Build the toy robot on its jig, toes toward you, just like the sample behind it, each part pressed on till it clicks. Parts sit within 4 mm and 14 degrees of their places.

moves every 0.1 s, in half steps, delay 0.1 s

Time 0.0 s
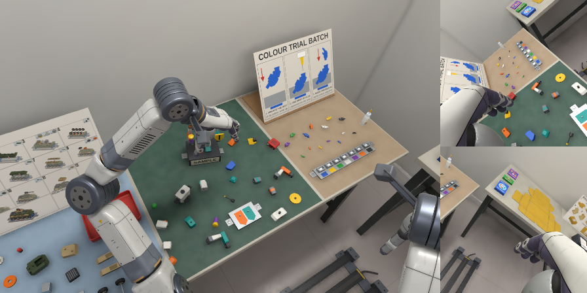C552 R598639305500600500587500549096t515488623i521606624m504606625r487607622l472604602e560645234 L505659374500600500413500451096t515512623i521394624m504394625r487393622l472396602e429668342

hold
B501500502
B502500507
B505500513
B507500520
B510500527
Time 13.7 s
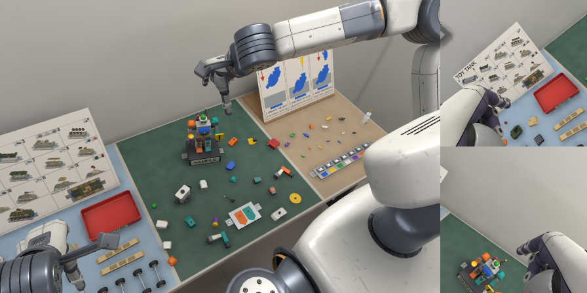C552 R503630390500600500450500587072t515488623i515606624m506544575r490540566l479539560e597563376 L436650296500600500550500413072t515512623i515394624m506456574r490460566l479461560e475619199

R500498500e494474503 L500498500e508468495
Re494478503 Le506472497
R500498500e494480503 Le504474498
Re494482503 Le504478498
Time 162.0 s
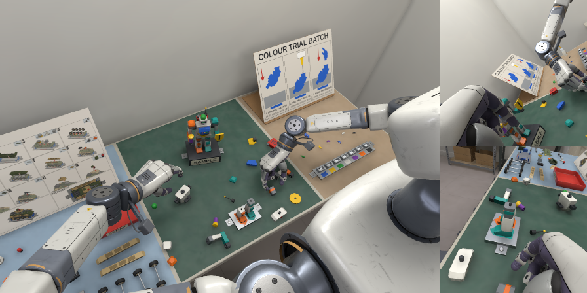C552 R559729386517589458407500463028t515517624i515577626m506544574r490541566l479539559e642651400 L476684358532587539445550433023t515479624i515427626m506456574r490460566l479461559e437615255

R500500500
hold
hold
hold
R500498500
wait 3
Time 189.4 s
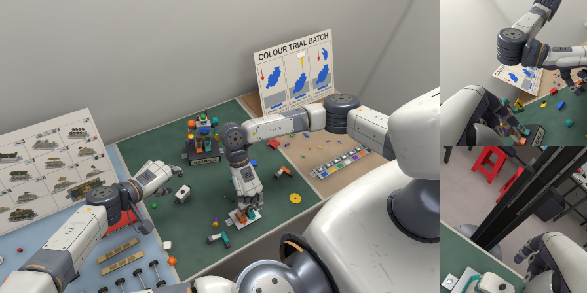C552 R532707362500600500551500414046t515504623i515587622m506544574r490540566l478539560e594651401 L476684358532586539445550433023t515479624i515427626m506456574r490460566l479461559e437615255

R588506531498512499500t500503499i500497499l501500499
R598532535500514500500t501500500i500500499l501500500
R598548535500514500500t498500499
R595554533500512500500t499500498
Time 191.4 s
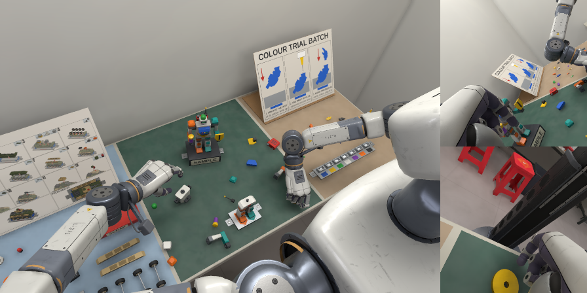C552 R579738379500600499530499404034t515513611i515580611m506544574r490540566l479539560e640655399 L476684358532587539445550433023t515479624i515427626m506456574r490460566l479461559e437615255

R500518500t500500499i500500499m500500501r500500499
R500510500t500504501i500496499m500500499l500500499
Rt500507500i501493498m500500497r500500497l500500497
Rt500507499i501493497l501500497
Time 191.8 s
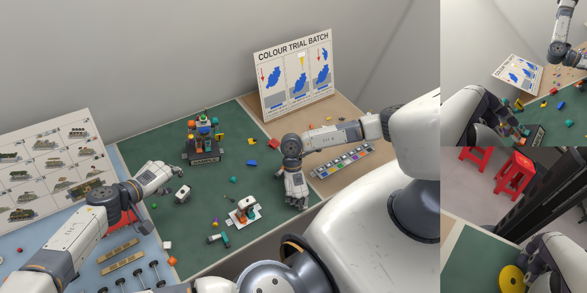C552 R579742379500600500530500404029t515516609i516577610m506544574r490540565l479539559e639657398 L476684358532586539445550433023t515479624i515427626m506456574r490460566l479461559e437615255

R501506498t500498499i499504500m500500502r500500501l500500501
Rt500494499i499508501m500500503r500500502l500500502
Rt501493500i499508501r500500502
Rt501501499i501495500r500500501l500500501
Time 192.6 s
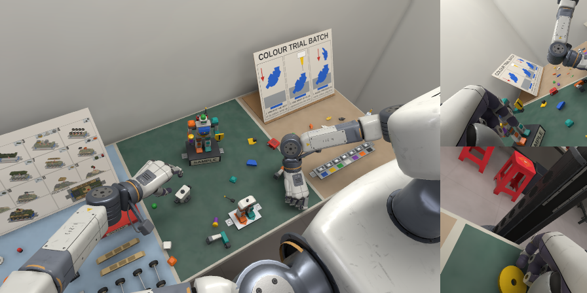C552 R579743379500600499530499404025t516519607i516574607m506544574r490540566l478539559e639657398 L476684358532586539445550433023t515479624i515427626m506456574r490460566l479461559e437615255

hold
Rt500500499i500499499
Rt499502498i500497498m500500498r500500498l501500498
Rm500500497r500500497
Rt500504499i500496499m500500497l501500497
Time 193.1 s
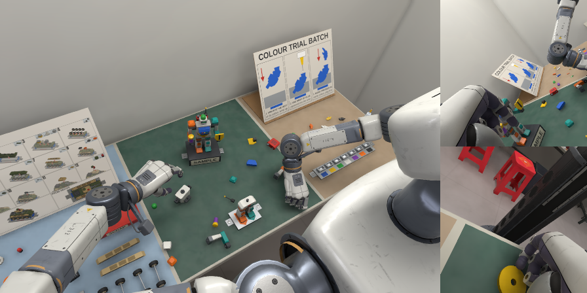C552 R579743379500600499530499404023t516520606i517572607m506544574r490540565l479539559e639657398 L476684358532586539445550433023t515479624i515427626m506456574r490460566l479461559e437615255

Rm500500497r500500497
Rt501504499i501495499m500500497l500501498
Rt500504499m500500497r500501498l500501498
R500494500
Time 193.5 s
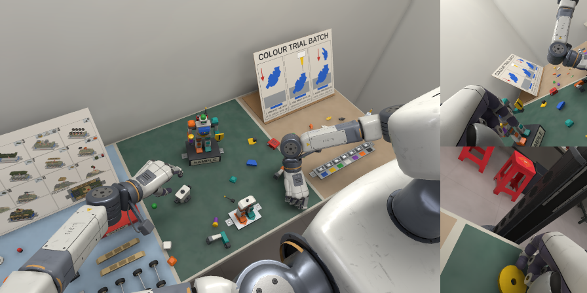C552 R579743379500600499530499404022t517521606i517572607m506544570r490540562l479539556e639657398 L476684358532586539445550433023t515479624i515427626m506456574r490460566l479461559e437615255

R500482500t500505499i501494498m500500497r500501498l500501498
R498466499t500506499i501493498r500501498
R497448498500502500500
R484436495501506498500t500507498i501492498m500501498r500501498l500501498
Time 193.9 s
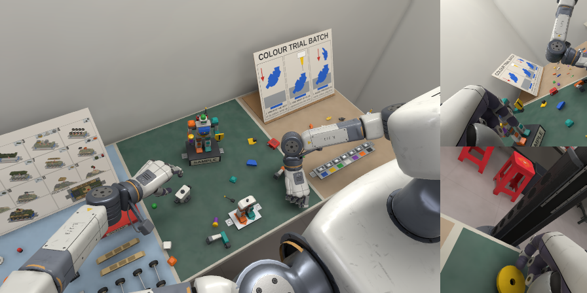C552 R579739379500600499530500404022t517521607i517572608m506544566r490541560l479541554e640656399 L476684358532586539445550433023t515479624i515427626m506456574r490460566l479461559e437615255

R460430488500512500500
R436432478500518500500m500501498r500501498
R420436471500522500500
R410442468500524500500
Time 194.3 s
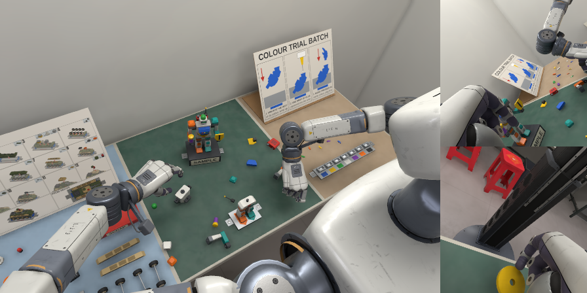C552 R571724376500600500521500402022t517521607i517571608m506545564r490542558l478542552e638652401 L476684358532587539445550433023t515479624i515427626m506456574r490460566l479461559e437615255

R406446466500524500500
R408450467500524500500
R405454467499526502500
R411462470499524502500i501492497m500500499r499501499l500500499
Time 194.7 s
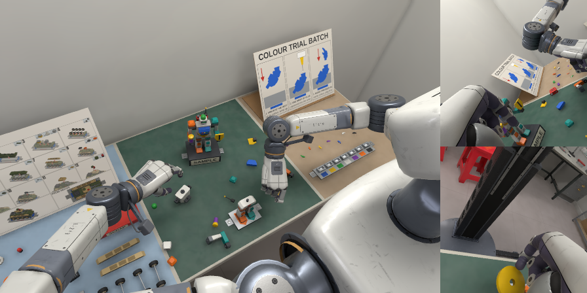C552 R551712369500600500504500400022t517521607i517571608m506545564r490543557l478542552e626652403 L476684358532587539445550433023t515479624i515427626m506456574r490460566l479461559e437615255

R417472472500522500500
R434492477500520500500
R458518484499514502500
R480532491499508502500
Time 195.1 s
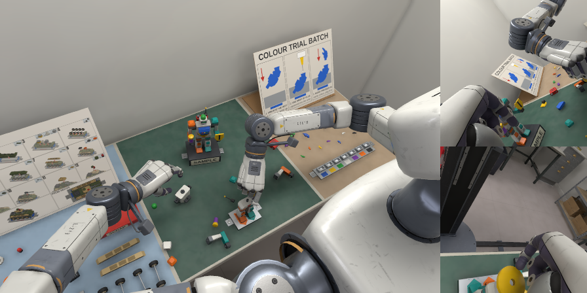C552 R534707363501600500487500401022t517521607i517571608m506545563r490543556l478542551e613653403 L476684358532587539445550433023t515479624i515427626m506456574r490460566l479461559e437615255

R494532499
R498522499
R500510500
hold
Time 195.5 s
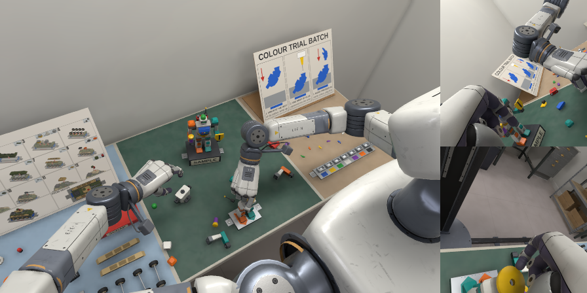C552 R531713362500600500483500401022t517521607i517571608m506545563r490543556l478542551e611656401 L476684358532587539445550433023t515479624i515427626m506456574r490460566l479461559e437615255

hold
hold
R501500498501500503500
R499502497
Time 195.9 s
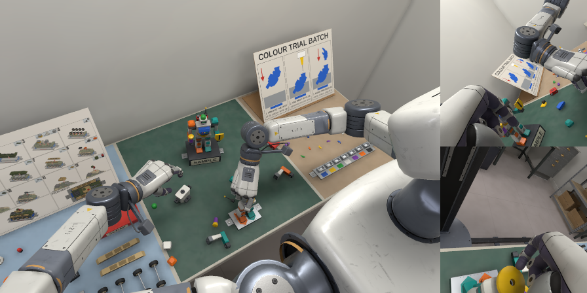C552 R531713362500600500483500401022t517521607i517571608m506545563r490543556l478542551e611656401 L476684358532586539445550433023t515479624i515427626m506456574r490460566l479461559e437615255

R498502499501500503500
R498504499
R500504500
R500506500
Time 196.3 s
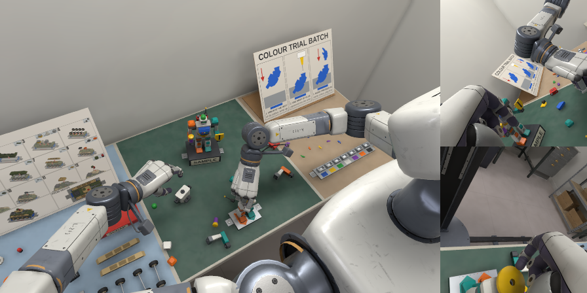C552 R531714362498600500483500401022t517521607i517571608m506545563r490543556l478542551e611657401 L476684358532586539445550433023t515479624i515427626m506456574r490460566l479461559e437615255

R500506500
R500506500
R500504500
hold
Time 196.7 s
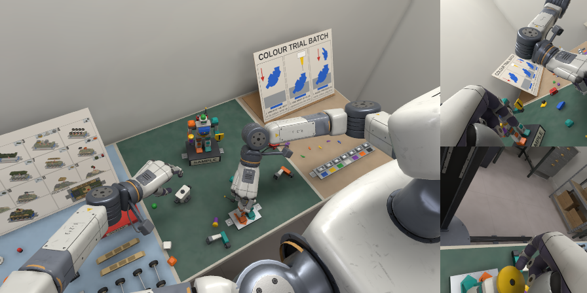C552 R531715362498600500483500401022t517521607i517571608m506545563r490543556l478542551e611657401 L476684358532586539445550433023t515479624i515427626m506456574r490460566l479461559e437615255

hold
R500504500
R500508500
R501510498
R500508500
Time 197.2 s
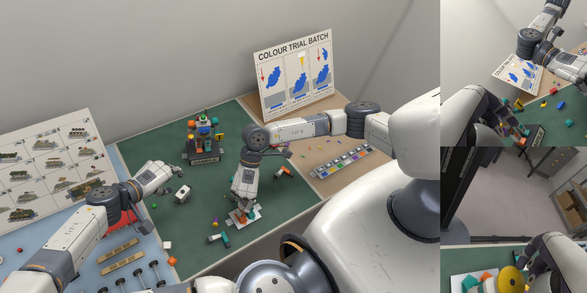C552 R531716362498600500483500401022t517521607i517571608m506545563r490543556l478542551e611658401 L476684358532586539445550433023t515479624i515427626m506456574r490460566l479461559e437615255

R500506500
hold
hold
hold
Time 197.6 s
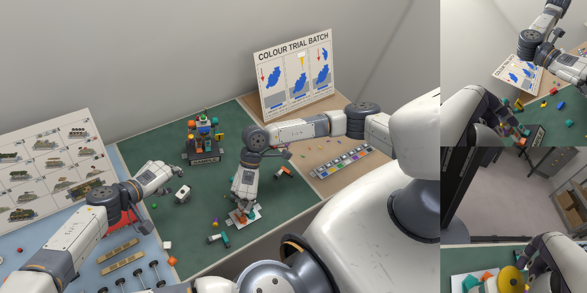C552 R531717362498600500483500401023t517521607i517571608m506545563r490543556l478542551e611658400 L476684358532586539445550433023t515479624i515427626m506456574r490460566l479461559e437615255

Rt500505502i500496504m500500501
Rt501497511i498509514m500499503r500499501l500500501
Rt500483517i497527516m500498507r500498503
Rt499473514i498532510m500499509r500498507l501498505
Rt498474506i501522502m500499508r500499504l501498506
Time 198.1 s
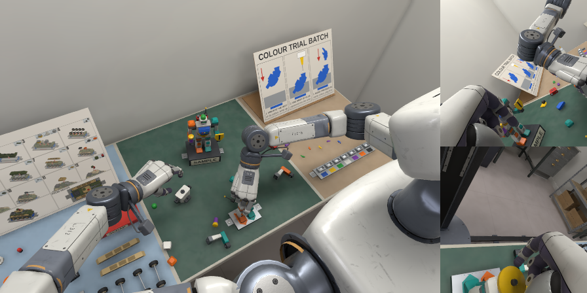C552 R531717362498600500483500401041t517511622i514591624m506543568r490542558l478542552e611658400 L476684358532587539445550433023t515479624i515427626m506456574r490460566l479461559e437615255

Rt500483499m500500505l500499503
Rt499493499i501502500r500500502l500500502
Rt499497499l500500502
R500496500 L499502502499502502500t500506500i500494500
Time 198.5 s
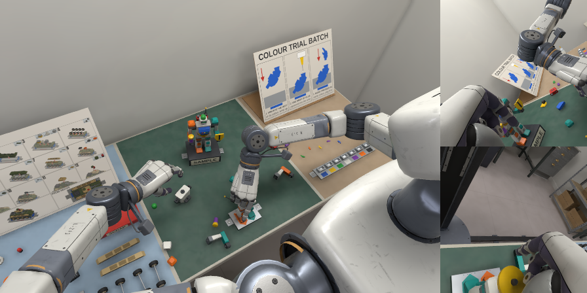C552 R531717362498600500483500401070t516489623i515605624m506543574r490541563l478540557e611658400 L476684358532586539445550433023t515479624i515427626m506456574r490460566l479461559e437615255

R500486500r500500502 L500508507501514510500t500507500i500493500e494502518
R502472501l501500501 L503514511503524518500e494504534
R501454503 L504520514502530520500t500503500i500497500e494498545
R500440507500504500500r500499501 L503524515502532520500e495496553
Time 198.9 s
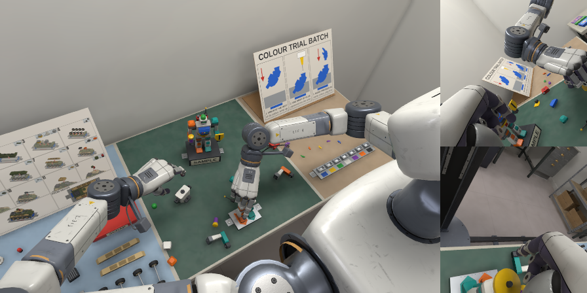C552 R531713362498600500483500401071t515488623i515604624m506543574r490541565l478540559e612657401 L476686360529589536433546441032t515486624i515421626m506456574r490460566l479461559e436616258

R506432525497516501500l500499501 L503526515504534521500
R515436541493528500500 L503526515502534520500
R522446557492536502500 L503526518502534520500
R528462563492538502500e568474507 L505528519502534520500
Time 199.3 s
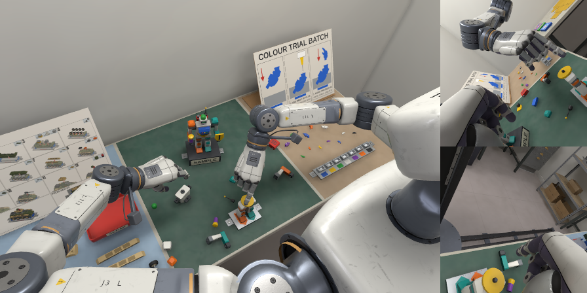C552 R533699368497600498469497405071t515488623i515604624m506543574r490540566l478539560e617651404 L476691363524592531415535461033t515486624i515420626m506456574r490460566l479461559e435615270

R531472565492538502500 L504528521501534517500
R532476563492538502500 L502528520501534517500
R534480560492538505500 L501530517501534517500
R536480561492538505500 L503530518500534516500
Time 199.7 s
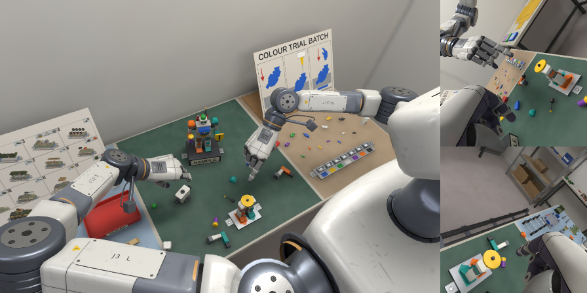C552 R540693382494600493444491418071t515488623i515604624m506543574r490540566l478539560e632647405 L477697367519594527404524485033t515486624i515420626m506456574r490460566l479461559e436615283

R541482561492538505500 L505530519501536514500
R540482558494538506500 L502530520501536514500
R541484557494540506500 L502532520501536514500
R539484551494538506500 L503532518499534513500
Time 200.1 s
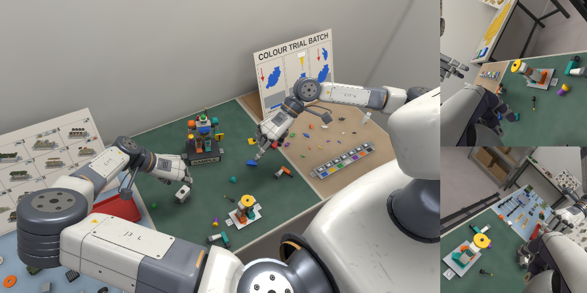C552 R548689394487599491423484438071t515488623i515604624m506543574r490540566l478539560e648643401 L477704371516596523402513511033t515486624i515420626m506456574r490460566l479461559e439617297

R541486548496538507500 L503532518499536513500
R542486543496538507500 L501534517497536512500
R542486539496538507500 L503534518497536512500
R538488534498536508500 L503536518497536512500
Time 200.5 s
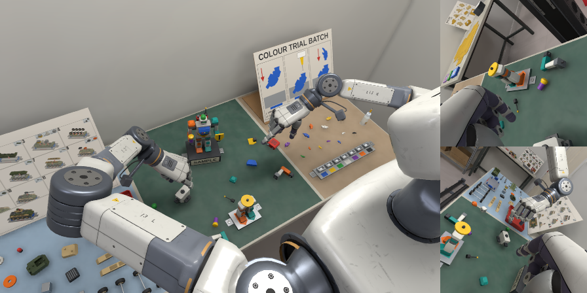C552 R556685404480598492410478463071t515488623i515604624m506543574r490540566l478539560e662639396 L478711374512597519407505537033t515486624i515420626m506456574r490460566l479461559e445620310

R532492524499530506500 L501540514497532510500
R522494513500522504500 L500540512498526508500
R511496504499514502500 L501536505500516504500
L499526502
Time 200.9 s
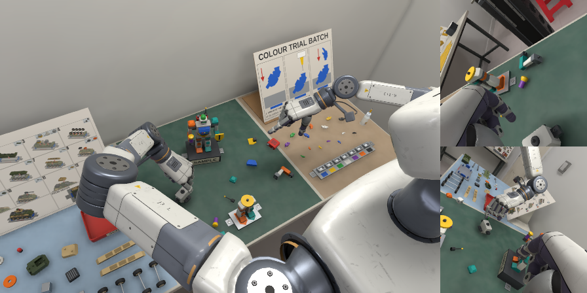C552 R562684409474597495405474482071t515488623i515604624m506543574r490540566l478539560e672634390 L478720377510598515417500556033t515486624i515420626m506456574r490460566l479461559e453625321

R500500500500500500500 L498514499
R500500500 L500504500
hold
hold
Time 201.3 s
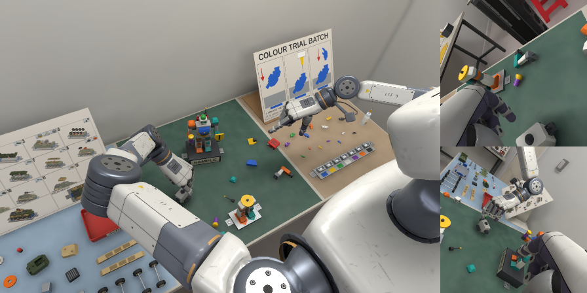C552 R562683409474597495405474483071t515488623i515604624m506543574r490540566l478539560e673634389 L478722377510598515418499557033t515486624i515420626m506456574r490460566l479461559e454628322

hold
hold
hold
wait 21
L500522500t500494500i500505500
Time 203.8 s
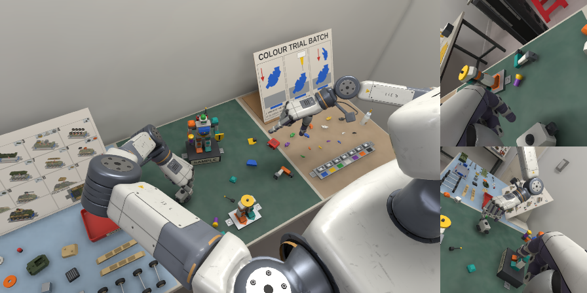C552 R563684409474597495405474482071t515488623i515604624m506543574r490540566l478539560e673634389 L478722377510598515418499557033t515486624i515420626m506456574r490460566l479461559e454628322

L500540500
L501542498i500505500
L502528501t500496500i500506500
L502518501t500496500i500506500
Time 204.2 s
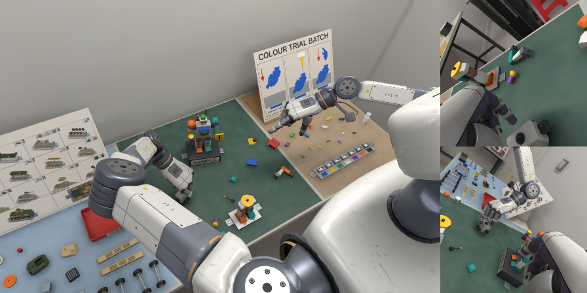C552 R563684409474597495405474482071t515488623i515604624m506543574r490540566l478539560e673634389 L478729377510598515418500557026t515481624i515424626m506456574r490460566l479461559e456632323

L500510500500498500500t500496500i500506500
Lt500496500i500506500
Lt500496500i500506500
Lt500496500i500506500
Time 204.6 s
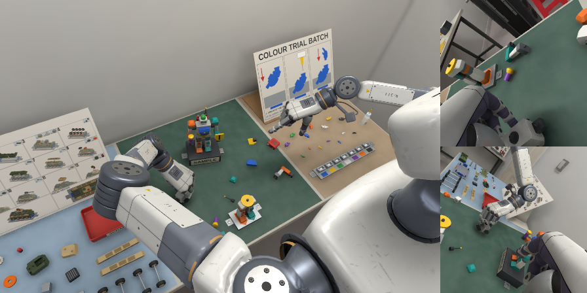C552 R563684409474597495405474482071t515488623i515604624m506543574r490540566l478539560e673634389 L478731377510598515417500556018t515477624i515432626m506456574r490460566l479461559e457635324

Lt500495500i500507500
Lt500498500i500505499
Lt500492498i501509497m500500498r500500498l500500499
Lt501486496i502514495m500500497r500500497l500500497
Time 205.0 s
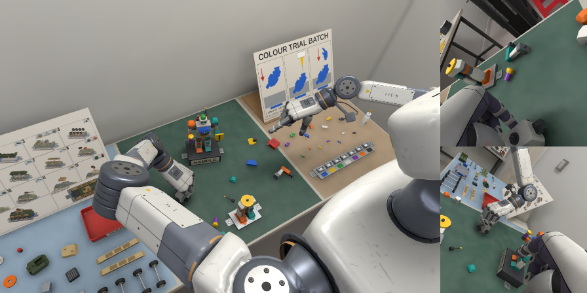C552 R563684409474597495405474482071t515488623i515604624m506543574r490540566l478539560e673634389 L478731377510598515417500556014t515475625i515435626m506456574r490460566l479461559e457634324

Lt501484495i502514495m500500497
Lt501483496i502515496m500500497r500500497l501500497
L500500500m500500497r500500497
Lt501484496m500500497l501499498
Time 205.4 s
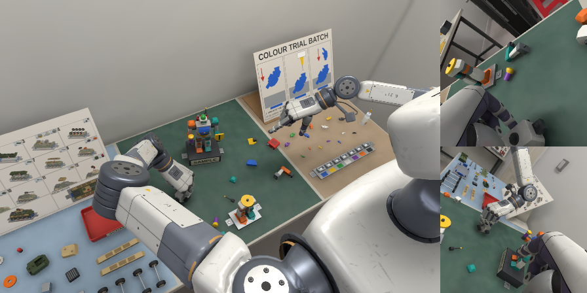C552 R563684409474597495405474482071t515488623i515604624m506543574r490540566l478539560e673634389 L478731377510598515417500556013t515474624i515436625m506456571r490460563l479461556e457634324

L500494500t501485496m500500497r500500497l500500498
L500484500
L500468500m500500497r500499497l500500498e491470499
L503454499500502500500
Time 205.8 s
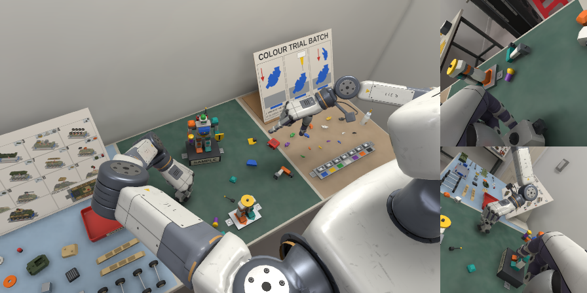C552 R563684409474597495405474482071t515488623i515604624m506543574r490540566l478539560e673634389 L478730377510598515417500556013t515474624i515436626m507456567r490460559l479460554e456633324

L514440496500504500500m500500497r500499498l500499498
L531434491500510500500e481458484
L553432485500514500500e483464485
L572438480498518499500i503516495m500499498r499499499l500499499e493462496
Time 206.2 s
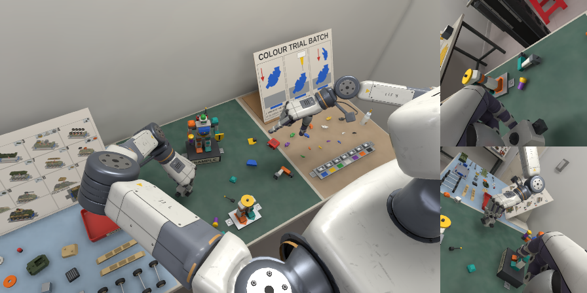C552 R563684409474597495405474482071t515488623i515604624m506543574r490540566l478539560e673634389 L481718376510598515420499559013t515474624i515436626m507456564r490459557l479459552e453624322

R500500500 L585444478498520499500
L590450477500520500500
L591452475500520500500r500498499
L592456473498520499500
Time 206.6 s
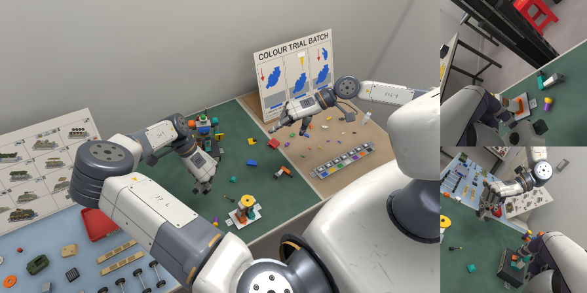C552 R562684409474597495405474482071t515488623i515604624m506543574r490540566l478539560e673634389 L496707372512598513427499569013t515474624i516436626m507455562r490458556l478458551e453616322

L592458473498520499500
L591464475498520499500
L585472478498518499500
L577482480498518499500
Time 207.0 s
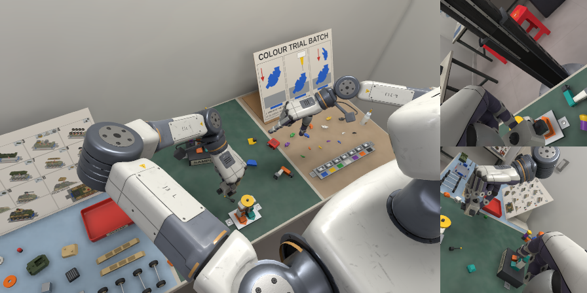C552 R562684409474597495405474482071t515488623i515604624m506543574r490540566l478539560e673634389 L518697366513599511440499580013t515474624i516436626m507455562r490457555l478458551e457610327

L559500483501516498500
L534522490501510498500
L515534495
L504530498
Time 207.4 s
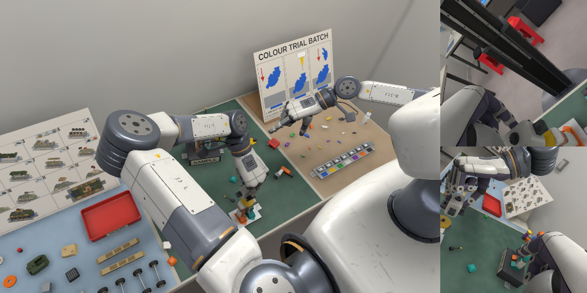C552 R563684409474597495405474482071t515488623i515604624m506543574r490540566l478539560e673634389 L531697362515599509449500586013t515474624i516436626m507455562r490457555l478458551e463610333

L500520500
hold
hold
hold
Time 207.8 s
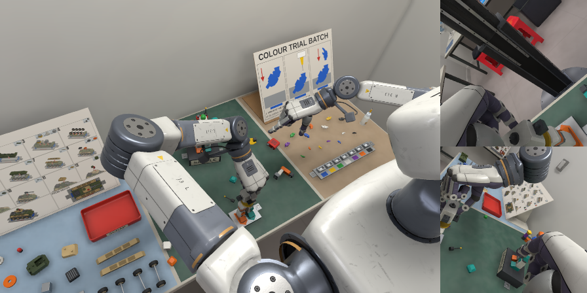C552 R562684409474597495405474482071t515488623i515604624m506543574r490540566l478539560e673634389 L532702362515598509449500586013t515474624i516436626m507455562r490457555l478458551e464613334

Lt503481494i503519493m500500501r500500501
Lt504470489i505530487r500501501l500500501
L500500500t505464485i506535482
Lt504463484i506536482
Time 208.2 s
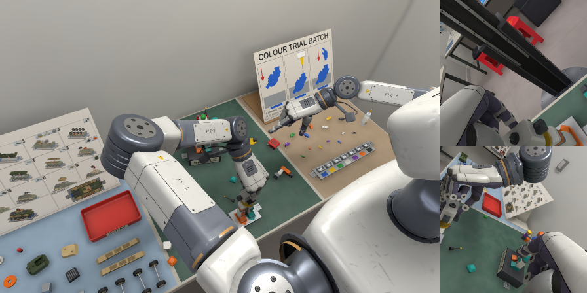C552 R562684409474597495405474482071t515488623i515604624m506543574r490540566l478539560e673634389 L532702362515598509449500586012t515473624i515437626m507455563r490457556l478458551e464613334

Lr500499499
Ll501500499
hold
hold
hold
